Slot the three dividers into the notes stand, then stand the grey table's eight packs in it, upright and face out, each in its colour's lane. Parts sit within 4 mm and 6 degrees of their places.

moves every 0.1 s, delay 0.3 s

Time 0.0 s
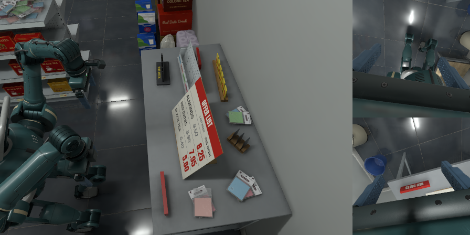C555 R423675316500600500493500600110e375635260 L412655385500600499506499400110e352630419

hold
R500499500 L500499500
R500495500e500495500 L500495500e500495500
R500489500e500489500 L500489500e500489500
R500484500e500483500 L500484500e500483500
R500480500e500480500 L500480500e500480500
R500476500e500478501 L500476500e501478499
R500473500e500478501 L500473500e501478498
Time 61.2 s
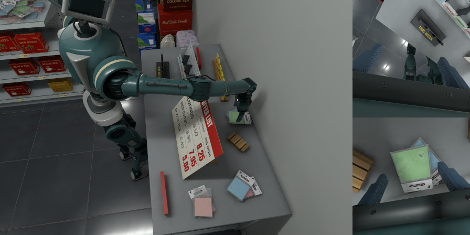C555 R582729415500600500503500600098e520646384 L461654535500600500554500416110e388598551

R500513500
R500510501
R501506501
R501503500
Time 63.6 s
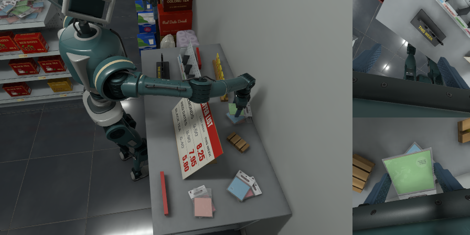C555 R580724418500600500506500600082e520644381 L461654535500600500554500416110e388598551

hold
R498495503501499499500 L501500499
R494488507502497498500 L503501499
R489476513505494497500 L506502497500501500500
R485465519508491495500 L509503496499502500460
R481457524510489494500 L512503495499502499460
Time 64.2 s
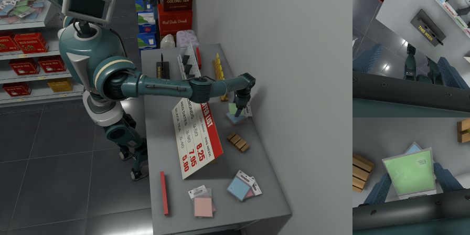C555 R580724419500600500505500600082e520643381 L461654535500600500554500416110e388598551

R477454528511488493500 L513503495499502499460
R473453531512486492500e489482474 L513504494499502500460
R469454534514485491500e488484475 L514504494499502500460
R467458536515484491500 L514504493499502499460
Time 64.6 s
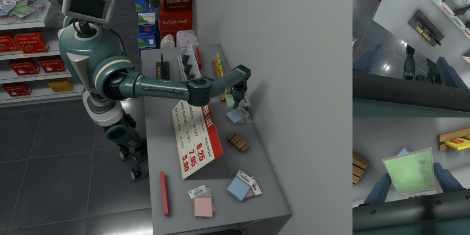C555 R574710426507599510493490599082e518635371 L465655534500600499552499415100e392598550

R465464536515484490500 L514503494500502499465
R462469538515482489500 L514504494
R459473540516481489500 L515504494499502499500
R459478541517481489500e496501492 L514504494
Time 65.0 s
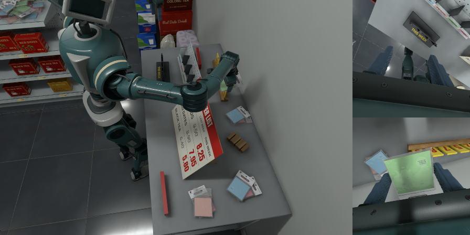C555 R564693438515595528474476594082e513629360 L470656532501600498550498413069e397598549

R459484541517481489500 L513504494499502499500
R458490541517481489500 L514504494499502500500
R457496541518481488500 L515504494499502500500e514499494
R457501544519479487500 L514503494499502499500
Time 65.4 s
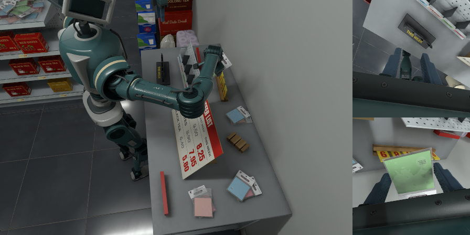C555 R545680456518581556443463573082e510629355 L476658529502600497547496412038e403599548

R456505547519478487500 L513504494
R458508548519478487500 L514504494499502499500
R461511547520479487500 L515504495
R464514548520478487500 L514504494499502500500
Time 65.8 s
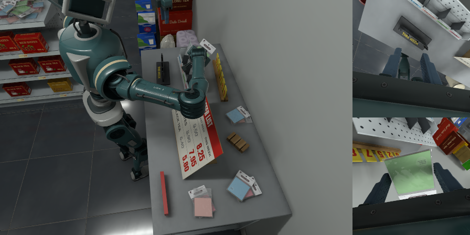C555 R528677474512561578419460543082e512632357 L482659526502600495545495411038e409599546

R466515549520477486500 L514503494499502499500
R472515548519479486500 L514503494499502499500
R478515545518481487500e506515552 L514504494499502499500
R485513539515484490500e502513551 L514504494499502500500
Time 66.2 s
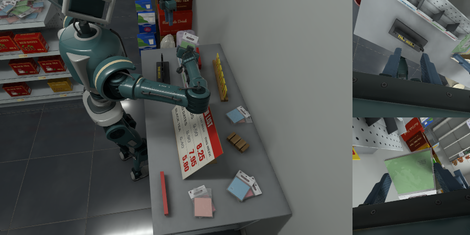C555 R513680491497539592406468510082e518642370 L488661524502600494543494410038e415600544

R489510532512486491500 L513504494500502500500
R493507522509490494500 L511506495500502499500
R496504513505494496500 L508510495
R499502506502498498500 L505514497
